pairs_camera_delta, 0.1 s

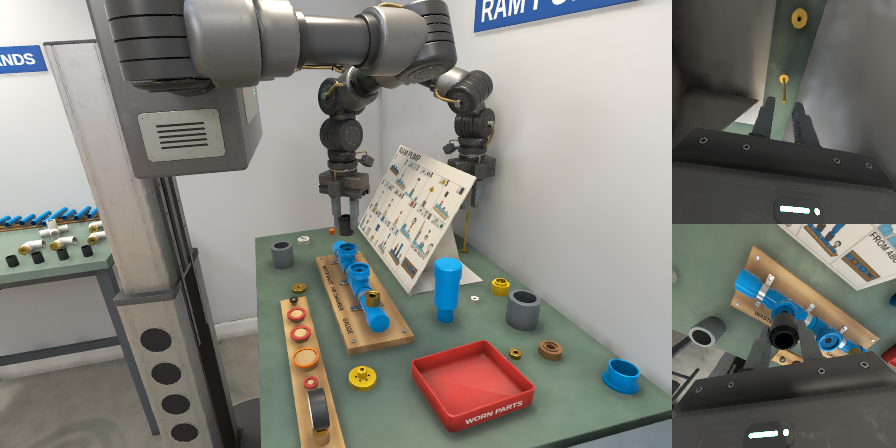R 24 -5 893, 6 92 38, 84 16 -51, 35. L 351 -55 983, 6 92 38, 98 -14 17, 26. Base. Camera 491, -6 -92 -38

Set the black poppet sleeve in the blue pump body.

R: position x=+0 y=+0 z=-1 rotation rx=+0.1 ry=+0.0 rz=+0.0 grip=-3 | L: position x=+0 y=+0 z=+0 | base forward=+0 left=+0 turn_left=+0.0
